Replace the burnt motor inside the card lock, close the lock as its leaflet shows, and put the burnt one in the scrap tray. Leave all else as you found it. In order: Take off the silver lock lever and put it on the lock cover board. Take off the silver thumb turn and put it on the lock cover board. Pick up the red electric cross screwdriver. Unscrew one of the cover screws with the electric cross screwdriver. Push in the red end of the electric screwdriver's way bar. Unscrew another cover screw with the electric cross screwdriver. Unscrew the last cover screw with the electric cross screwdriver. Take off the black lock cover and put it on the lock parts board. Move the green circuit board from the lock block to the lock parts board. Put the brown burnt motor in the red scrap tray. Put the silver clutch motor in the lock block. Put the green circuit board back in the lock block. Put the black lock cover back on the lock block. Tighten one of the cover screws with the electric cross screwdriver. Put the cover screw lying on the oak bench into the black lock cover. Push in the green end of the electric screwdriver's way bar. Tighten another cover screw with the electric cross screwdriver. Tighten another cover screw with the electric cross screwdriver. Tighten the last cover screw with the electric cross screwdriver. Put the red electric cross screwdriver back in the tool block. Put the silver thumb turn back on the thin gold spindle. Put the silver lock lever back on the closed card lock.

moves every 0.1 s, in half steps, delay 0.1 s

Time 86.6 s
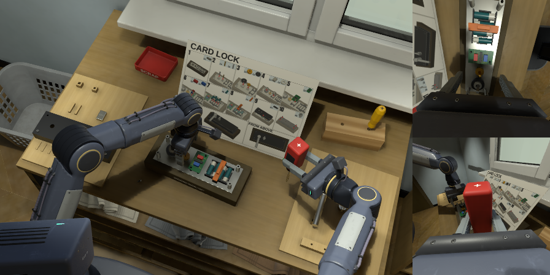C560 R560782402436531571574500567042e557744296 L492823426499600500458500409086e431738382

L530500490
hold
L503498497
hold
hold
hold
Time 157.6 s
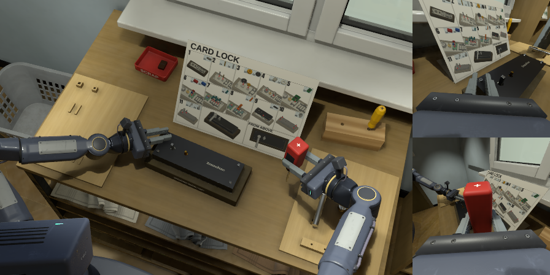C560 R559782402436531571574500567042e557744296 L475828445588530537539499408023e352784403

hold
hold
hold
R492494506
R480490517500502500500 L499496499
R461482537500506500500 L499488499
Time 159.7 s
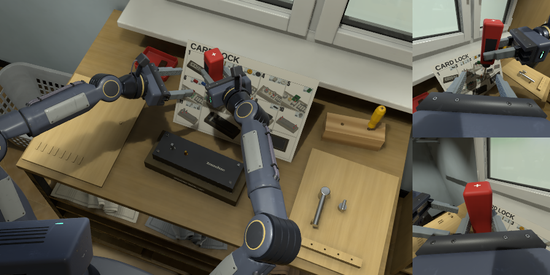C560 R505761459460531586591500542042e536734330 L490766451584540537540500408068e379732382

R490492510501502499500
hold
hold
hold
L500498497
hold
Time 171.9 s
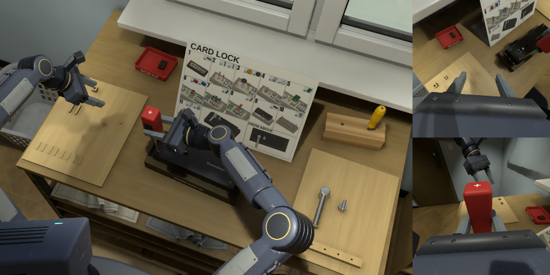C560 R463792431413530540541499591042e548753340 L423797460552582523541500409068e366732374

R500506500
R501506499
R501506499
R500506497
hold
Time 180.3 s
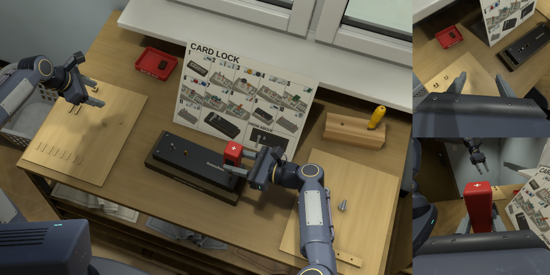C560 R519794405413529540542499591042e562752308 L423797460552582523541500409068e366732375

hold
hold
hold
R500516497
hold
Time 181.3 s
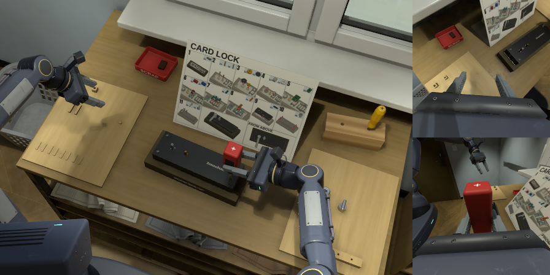C560 R518794405413529540542499591042e562753308 L423797460552582523541500409068e366732374

hold
hold
R499516499
hold
hold
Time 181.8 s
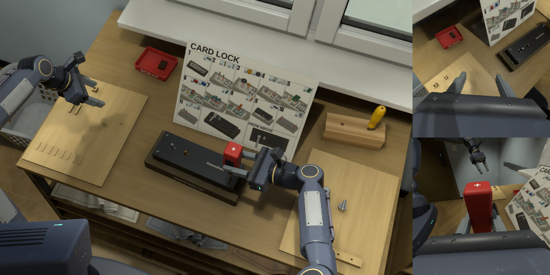C560 R518794405413529540542499591042e562753308 L423797460552582523541500409068e366732374

hold
R500516497
hold
hold
hold
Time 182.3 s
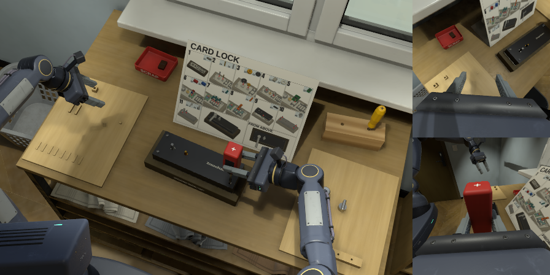C560 R518795405413529539541499591042e562753308 L423797460552582523541500409068e366732374

hold
hold
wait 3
R500512500
R500508500499502499500
R501502499499500499500
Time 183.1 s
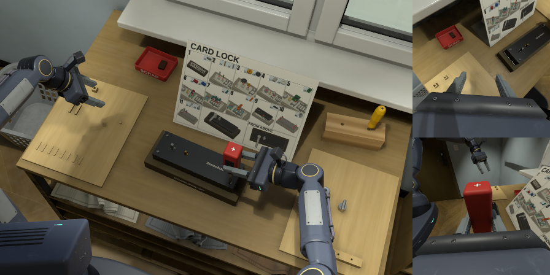C560 R518795405413529539540499592042e562753308 L423797460552582523541500409068e366732374

R501500499499496499500
R500498497500492500500
R500496497500490500500
R500492497501492499500
R501478501
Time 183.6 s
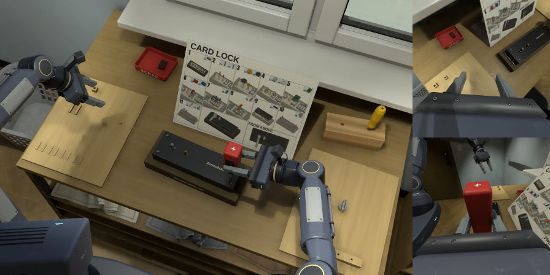C560 R518795405411529534536499593042e563754310 L423797460552582523541500409068e366732374

R506470508
R517476537500506500500
R530490563499510501500
R532502568500512503500
R525508555501510501500
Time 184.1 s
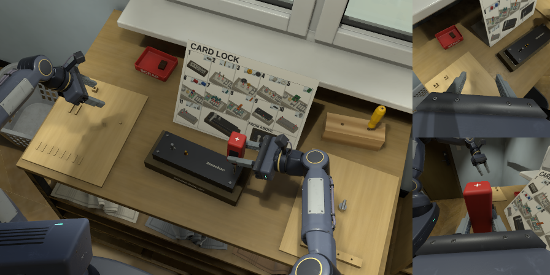C560 R522790412411530536537499593042e562755316 L423797460552582523541500409068e366732374

R513506527
R503500508
hold
hold
R500500497500502500500
R500504497
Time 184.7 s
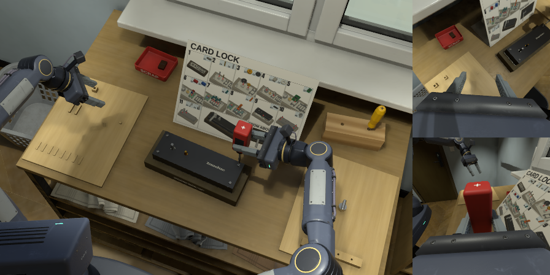C560 R525792420413529539541499591042e563759321 L423797460552582523541500409068e366731374

R500506497
R500506497
R499506499
R499506499
hold
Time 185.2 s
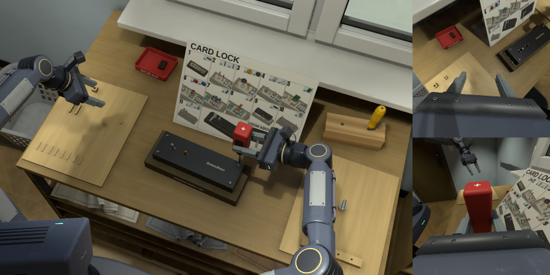C560 R525793420413529540542499591042e563760320 L423797460552582523541500409068e366732374

R500504497
hold
hold
hold
hold
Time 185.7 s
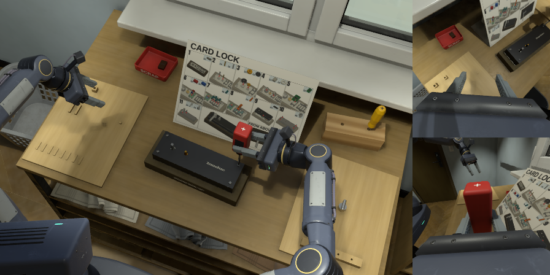C560 R525794420413529540542499591042e563760320 L423797460552582523541500409068e366732374

hold
hold
hold
hold
R500510497
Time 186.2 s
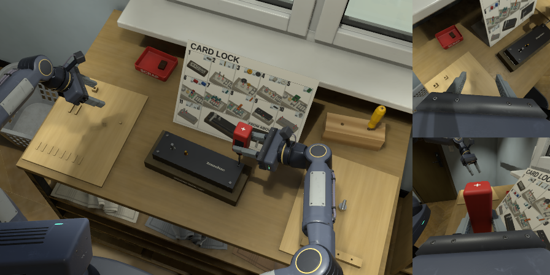C560 R525794420413529540542499591042e563760320 L423797460552582523541500409068e366732374

R500514497
hold
hold
hold
R499514499
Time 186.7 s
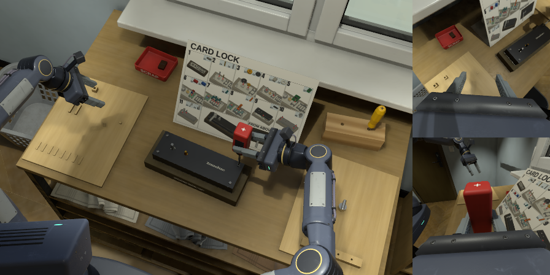C560 R525794420413529540542499591042e563760320 L423797460552582523541500409068e366732374

hold
R499514499
hold
R499516499
hold
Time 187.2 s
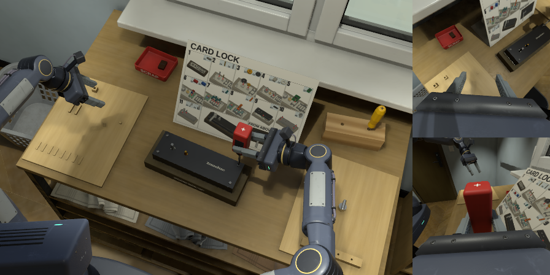C560 R525794420413529540542499591042e563760321 L423797460552582523541500409068e366732374

hold
hold
hold
R500516497
hold
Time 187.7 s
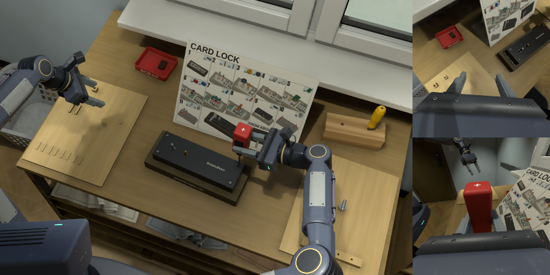C560 R525794420413529540542499591042e563760321 L423797460552582523541500409068e366732374

hold
R499516499
hold
hold
hold
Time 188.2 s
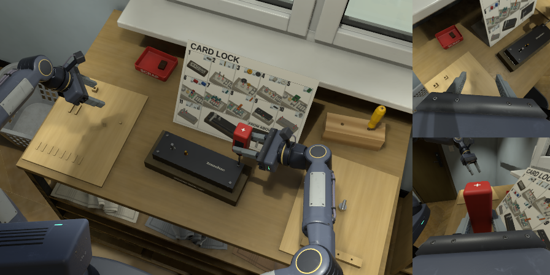C560 R525794420413529540542499591042e563760321 L423797460552582523541500409068e366732374

R499516499
hold
hold
R500514497
hold
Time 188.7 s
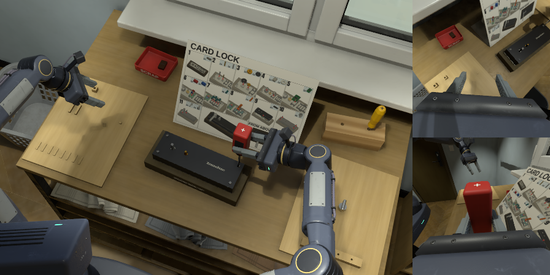C560 R525795420413529540541499591042e563760321 L423797460552582523541500409068e366732374

hold
hold
hold
R501514499
hold
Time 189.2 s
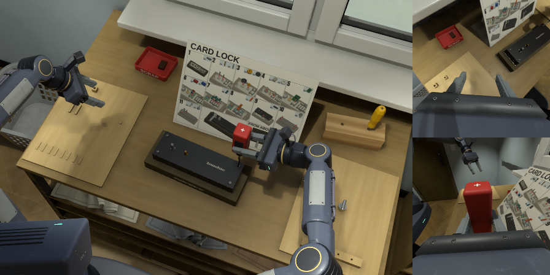C560 R525795420413529539540499592042e563761321 L423797460552582523541500409068e366732374

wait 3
R500512500
R501508499500502500500
R501502499499498499500
R500500497499496499500
R500498497499492499500
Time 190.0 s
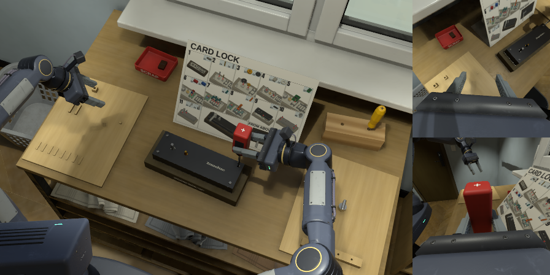C560 R525795420412529538539499592042e563761322 L423797460552582523541500409068e366732374

R499496496500490500500
R500490497500490500500
R500472497
R504456499500502500500
R524456507500514500500
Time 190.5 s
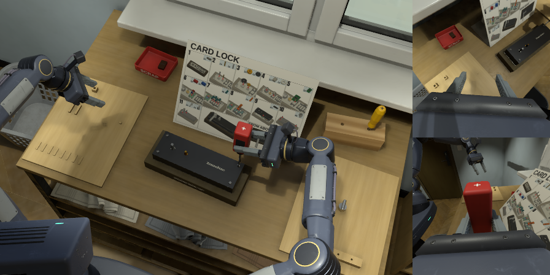C560 R525792419410529532534500594042e563762325 L423797460552582523541500409068e366732374

R547468518501528501500
R564484523501536501500
R568494525500538500500
R570498523500538500500
R571498525500538500500
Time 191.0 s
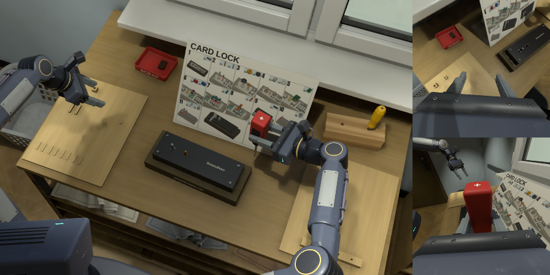C560 R539787425422530554557500582042e562758319 L423797460552582523541500409068e366732374

R570496523503538500500
R571496525501540499500
R570496523500538500500
R571498522500538500500
R572500523501538501500
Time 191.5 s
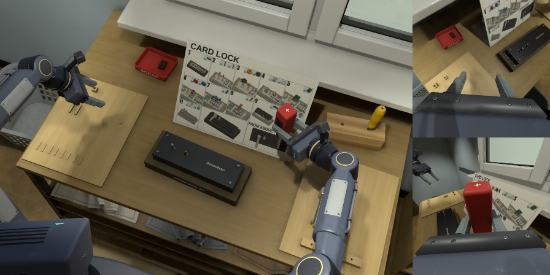C560 R557786432444529577581499559042e563755314 L423797460552582523541500409068e366732374

R574498525501540501500
R574498525500540500500
R578496526501540499500
R581498529501538499500
R582500533500538500500
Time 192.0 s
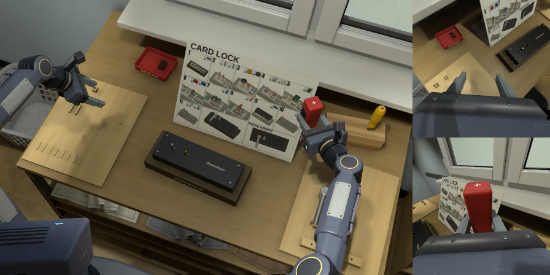C560 R577787439474529592596499527042e562755313 L423797460552582523541500409068e366732374

R585500539500538500500
R588500544501538499500
R594504553501536499500
R595506560500534500500
R591508561500530500500
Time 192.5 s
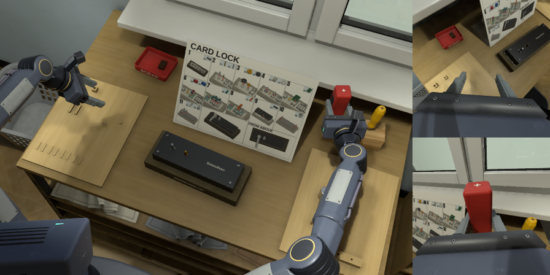C560 R603789453507529595600500492042e560760329 L423797460551582523541500409068e366731374

R584506560501528499500
R561520546501520499500
R533534527501512499500
R514530508
R503510500
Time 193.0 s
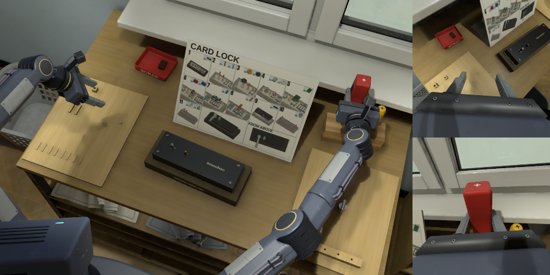C560 R616795463521529593598500478042e556772345 L423797460552582523541500409068e366731374

hold
hold
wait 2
R496496499
hold
hold
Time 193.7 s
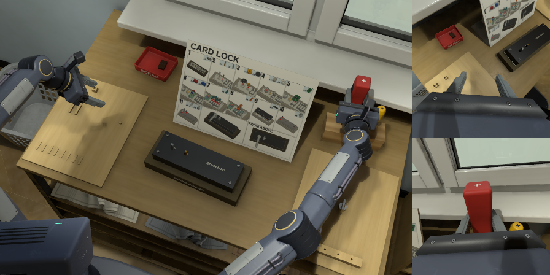C560 R616795463521529593597499478042e556773345 L423797460552582523541500409068e366731374

R497496497
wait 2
R497504497
R497512497500498500500
R497514497
R497508497
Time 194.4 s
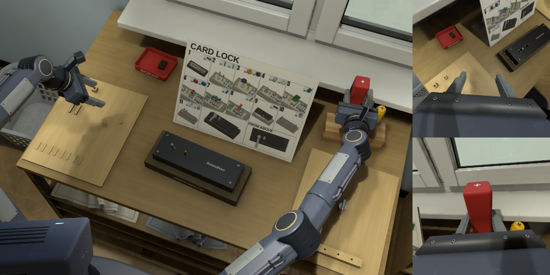C560 R616797463521529593598499478042e557774345 L423797460552582523541500409068e366731374

R497504497
R499504496
hold
R499504499
hold
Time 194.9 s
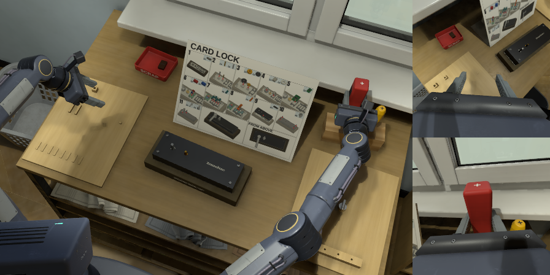C560 R616798463521529594598500479042e557775345 L423797460552582523541500409068e366731374

hold
R499498499
R500494497
R501492496
R503492494
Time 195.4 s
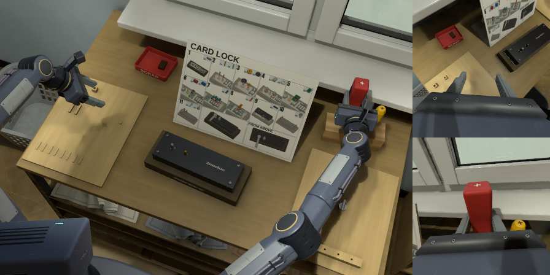C560 R616798463521529593598499479042e557775345 L423797460552582523541500409068e366732374

hold
R500498497
R499502499
R499504499
hold
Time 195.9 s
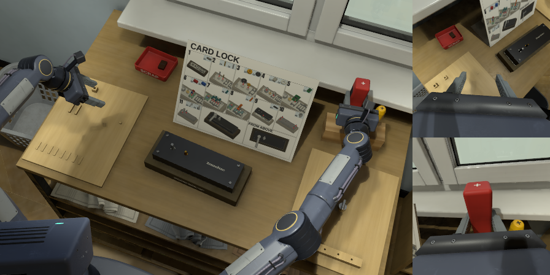C560 R617798463521529593598499479042e557775345 L423797460552582523541500409068e366731374

hold
R499498499
R499492499
R496492501
R492492503
R492494503
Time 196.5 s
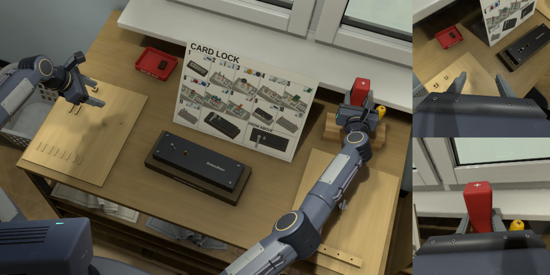C560 R617798463521529593598500479042e557775346 L423797460552582523541500409068e366732374

R494496500
R499502499
R500504497
hold
hold
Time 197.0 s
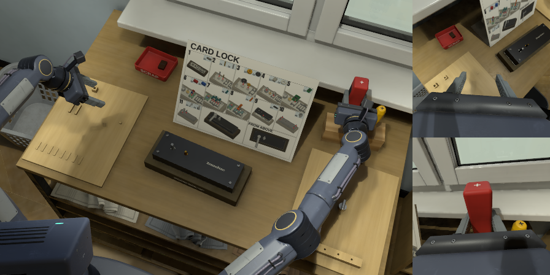C560 R616798464521529593598500479042e557775346 L423797460552582523541500409068e366731374

R499498499
R497494497
R496492493
R494492489
hold
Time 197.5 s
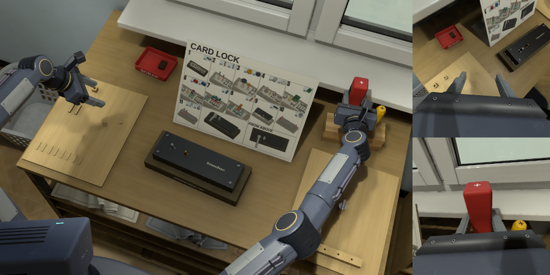C560 R616798463521529593598499479042e557775345 L423797460552582523541500409068e366732374

R497498494
R500502497
R500504497
hold
hold
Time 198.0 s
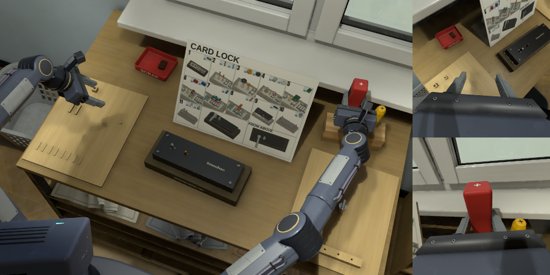C560 R616799462521529593598499479042e558774344 L423797460552582523541500409068e366731374

R497496497
hold
R497500497
R497524497
R499550499
R499564499
R500558497
R499540499503500500500
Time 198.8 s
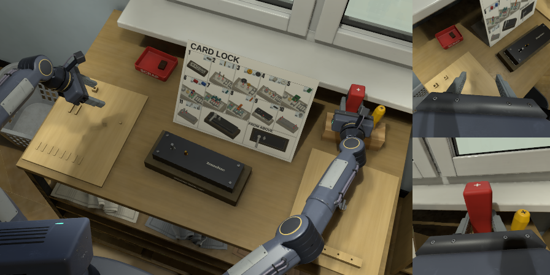C560 R615807462521530593598499479042e559778343 L423797460552582523541500409068e366731374

R499524499
R499508499
hold
hold
R497498500500500500528
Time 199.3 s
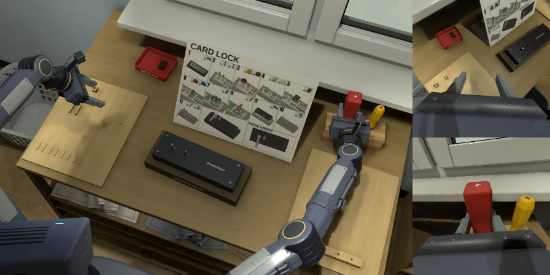C560 R616814462521529593598500479042e561782343 L423797460552582523541500409068e366731374

hold
hold
hold
hold
R499498496
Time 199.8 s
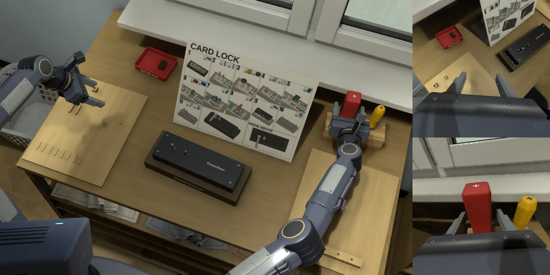C560 R615814463521529593598500479070e561782343 L423797460552582523541500409068e366731374

hold
hold
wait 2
R497496489
R494490475
R490482448
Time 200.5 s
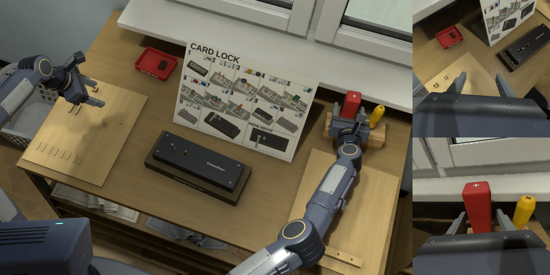C560 R615814462521529593598500479070e561782342 L423797460552582523541500409068e366731374

R482476427500500500460
R479480410489500503500
R481492408477500506500
R485506418468502510500e460398483
R492516431465504513500e446410515
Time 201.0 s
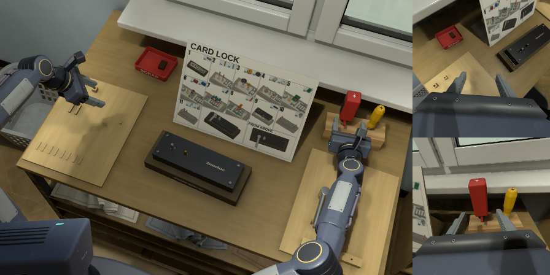C560 R612810444521536591598500478062e565766324 L423797460552582523541500409068e366731374

R495516439462506513500e444428529
R497516441462506513500e449446532
R495516442462504513500
R495516442461504512500
R497518441461506512500
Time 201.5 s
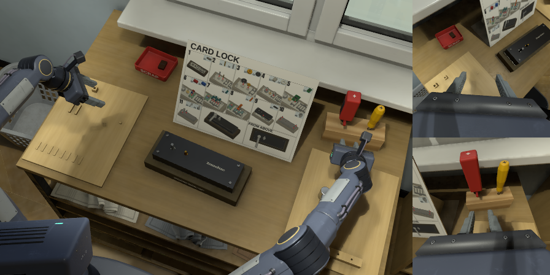C560 R610815428518564574597503474030e553748328 L423797460552582523541500409068e366731374

R495516442461506512500
R495516442462506513500
R494514443462504513500
R492516442463504512500
R494514441463504512500
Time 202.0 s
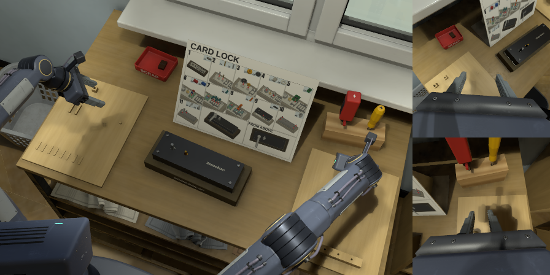C560 R610819414513587548595503468030e547746334 L423797460552582523541500409068e366731374

R494512441463504512500
R495512439461506512500
R492516439461506512500
R492516445463504512500
R494530452469504512500
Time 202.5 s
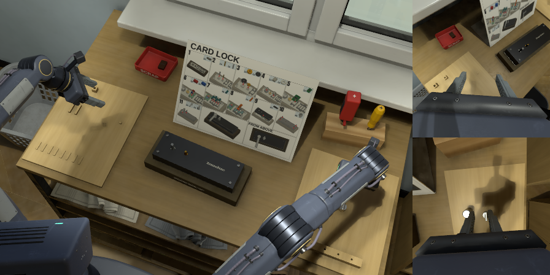C560 R609823399506599516593501463030e546749339 L423797460552582523541500409068e366731374

R494542463477502509500
R497540477487502504500
R498528490
R499512499
hold
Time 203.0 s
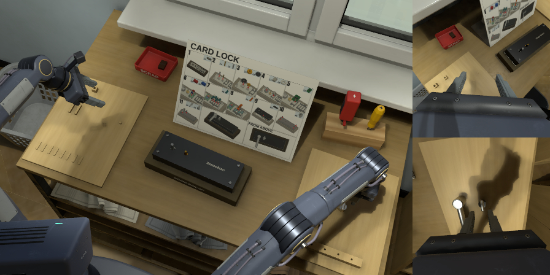C560 R608831391500600499592500461030e548755343 L423797460552582523541500409068e366731374

hold
hold
R501520499501498499500
R506540500
R504550499503498500500
R504540499503498500500
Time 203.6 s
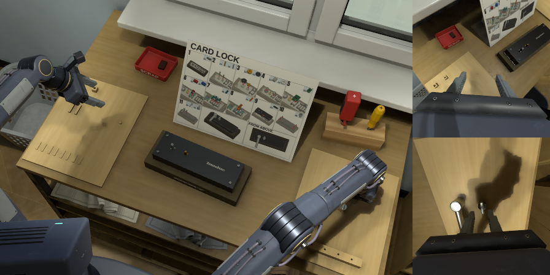C560 R608836391500600499593500462030e549757344 L423797460552582523541500409068e366731374

R500532497
R500526497
R499514499
R499506499
hold
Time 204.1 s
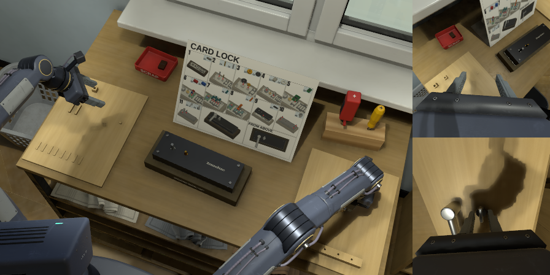C560 R609844391500600500593500463030e551760344 L423797460552582523541500409068e366731374

R499498499500500500470
hold
hold
hold
hold
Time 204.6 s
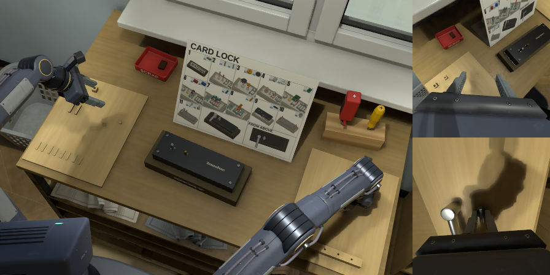C560 R609844391500600500593500463010e551760344 L423797460552582523541500409068e366731374

hold
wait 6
R499484499
R499466499
R500442500
R500432497
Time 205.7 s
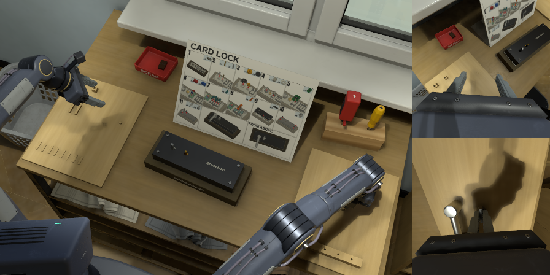C560 R609840391500600500593500463008e550759344 L423797460552582523541500409068e366731374

R499440499
R499458499
R499478499
R499492499
hold
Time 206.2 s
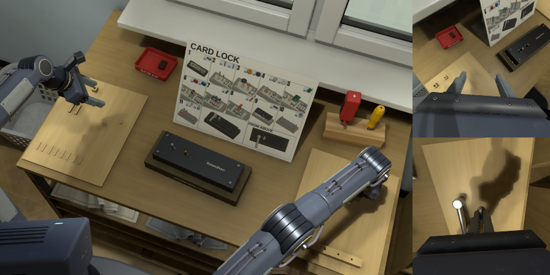C560 R609829391500600500593500463008e549755342 L423797460552582523541500409068e366731374

hold
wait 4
R490496502
R475492506
R449482515
R425474522
